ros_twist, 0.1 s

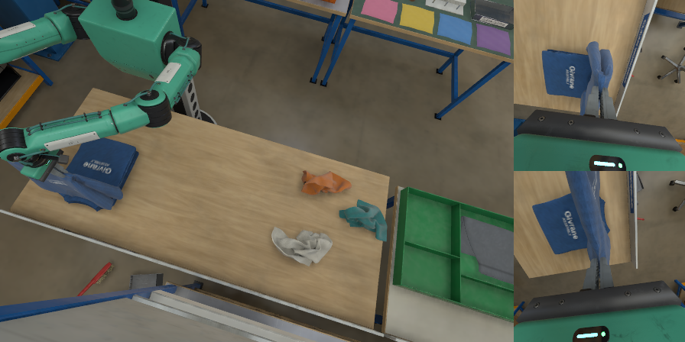R 712 -139 1236, 0 0 -100, 100 0 0, 4. L 709 49 1238, 0 -1 -100, 100 1 0, 5. Base. Camera 844 722 2123, -38 -4 -93, -30 95 8

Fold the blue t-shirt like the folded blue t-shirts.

right_twist: {linear: {x: 0.055, y: -0.078, z: -0.005}, angular: {x: 0.00, y: 0.00, z: 0.00}}
right_gripper: {position: 0.000}
left_twist: {linear: {x: 0.053, y: -0.082, z: 0.001}, angular: {x: 0.00, y: 0.00, z: 0.00}}
left_gripper: {position: 0.000}
cmd_vel: {linear: {x: 0.000, y: 0.000}, angular: {z: 0.00}}
